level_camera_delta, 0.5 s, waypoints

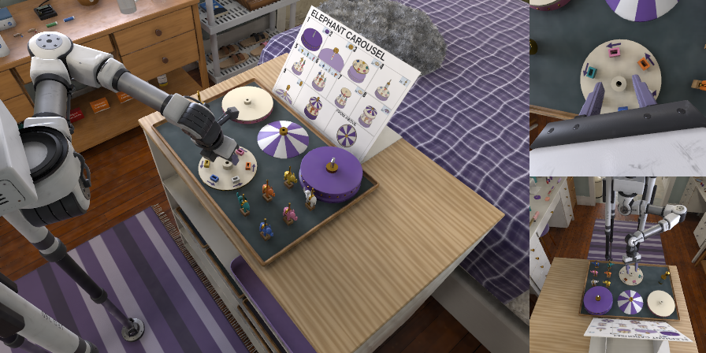R -108 802 702, 20 92 33, 86 0 -52, 50. Base. Camera 858, 0 79 62, 100 0 0

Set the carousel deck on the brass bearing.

R500527501 B500500500
